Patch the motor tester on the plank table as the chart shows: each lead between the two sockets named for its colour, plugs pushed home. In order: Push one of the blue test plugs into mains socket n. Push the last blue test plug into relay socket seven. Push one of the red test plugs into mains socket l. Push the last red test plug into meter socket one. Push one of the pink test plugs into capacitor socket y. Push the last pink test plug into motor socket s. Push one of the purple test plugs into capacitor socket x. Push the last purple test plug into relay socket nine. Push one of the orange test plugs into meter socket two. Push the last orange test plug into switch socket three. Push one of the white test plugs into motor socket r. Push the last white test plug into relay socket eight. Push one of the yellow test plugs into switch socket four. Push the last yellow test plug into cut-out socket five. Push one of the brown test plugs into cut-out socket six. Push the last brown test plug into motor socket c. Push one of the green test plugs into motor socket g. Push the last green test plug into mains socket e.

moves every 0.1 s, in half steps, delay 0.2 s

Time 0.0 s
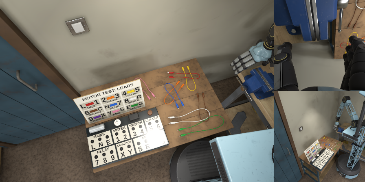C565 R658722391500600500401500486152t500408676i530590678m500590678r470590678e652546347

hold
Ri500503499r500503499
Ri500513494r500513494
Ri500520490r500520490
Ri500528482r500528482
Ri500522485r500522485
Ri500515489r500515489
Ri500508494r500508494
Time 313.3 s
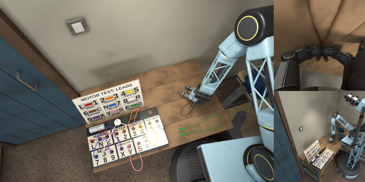C565 R592792369510596527422491562000t500496656i530616665m500516658r470599675e600611361

R502494499
R503476498t500511493m500483491
R502458499r500499500
R500440500t500510494i500497502m500484492e479436445
R500434500m500485492r500499500e479430438
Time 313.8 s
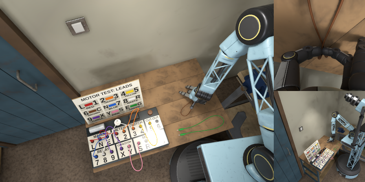C565 R592788369511596526422492562000t500495657i530609669m500516659r470597676e599608359

R500446500t500510493m500484491r500498501e484446449
R502468499t500511492m500482490e490468468
R501486502t500512492e493486485
Rr500499500e494496494
hold
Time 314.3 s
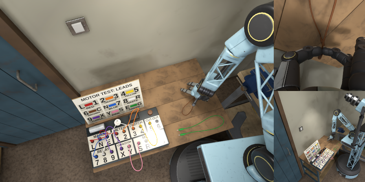C565 R592775368511596526422492562000t500496657i530607671m500516659r470595677e596594347

Rm500481489
hold
hold
R499486498t500510493m500484491
R496466498t500509494m500486493
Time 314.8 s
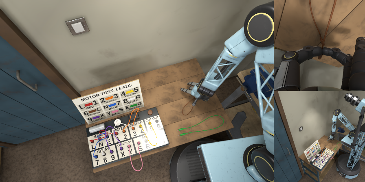C565 R592775369511596526422492562000t500496658i530607671m500516659r470594676e595593346

R495448496498500501500t500508495m500487494
R494440494t500507495m500488494
R493438492496500500500m500489494e482444422
R492442491494498501500t500506496m500490495e478452425
R489458490495498503500e470468439
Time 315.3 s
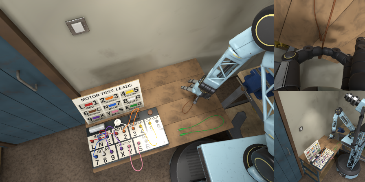C565 R591763368511596525422493562000t500496658i530607671m500516660r470594676e593584335

R486476492497498502500e474482460
R484486493497498502500e510488485
R488486491495500503500m500491495e543488502
R491484489494500501500e554486508
R488482488494498501500e550488505
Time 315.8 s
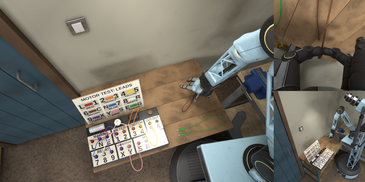C565 R587754365508597521421493561000t500496658i530607671m500516660r470594676e590575322

R487484489495498503500e545490501
R483486487493498504500m500491496e546492503
R469488476488496507500e551496511
R457490467483494510500e554500517
R451492462479494512500e550504521
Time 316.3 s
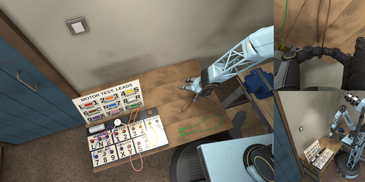C565 R583750362505599516420495560000t500496658i530607671m500516660r470594676e602572322

R441496452476492514500e548512530
R427498444473490516500e545522541
R418500437467488520500e542532551
R408502429465488523500
R404502425464488526500
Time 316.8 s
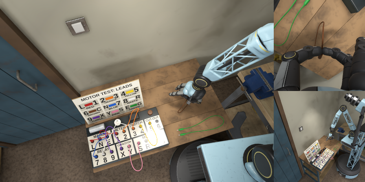C565 R566748349493600495416497554000t500496658i530607671m500516660r470594676e614574327

R405502427464488526500e553576592
R405502427464488526500e525578585
R403504423464490529500e502580578
R401506424464490529500e489586574
R403506423465490531500e479592573
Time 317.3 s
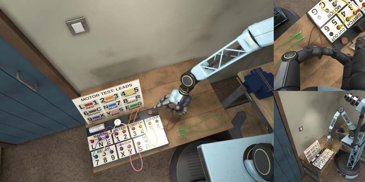C565 R539748328474589463411493546000t500496658i530607671m500516660r470594676e623589346

R412510434468492528500e477594567
R444524461479496520500e487584557
R478538490489498509500e497572546
R498546508e500560535
R503548512e502548527
